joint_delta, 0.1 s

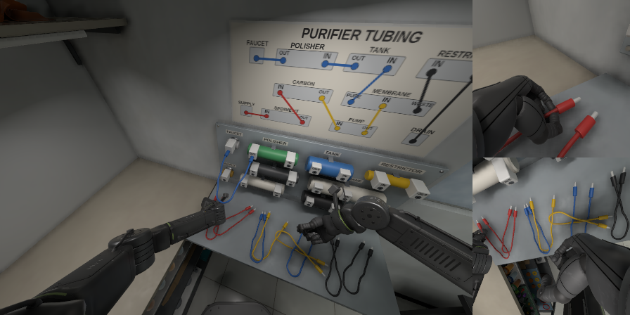R joints -8 70 -13 129 89 -63 112, 335 -190 239, -9 95 -31, 17 -29 -94, 14, tips 14 20 91, 14 59 91, 5 36 62, -8 34 55, -18 33 50. L joints 38 15 -78 62 -7 -67 151, 570 117 7, 48 -24 -84, -43 -90 1, 0, tips 15 -28 92, 16 -44 93, 6 -37 63, -8 -34 55, -18 -33 50. Torso joints 850. Base. Head 0 44. Camera 136 -2 745, 72 0 -69, 0 -100 0

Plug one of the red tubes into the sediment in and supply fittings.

R500499498500497501500501t500500500i500500500m500500500r500500500l500500500 L533605521667628504401501t500494497i501506496m500500500r500500500l501500499 T501 B500500500 E500500
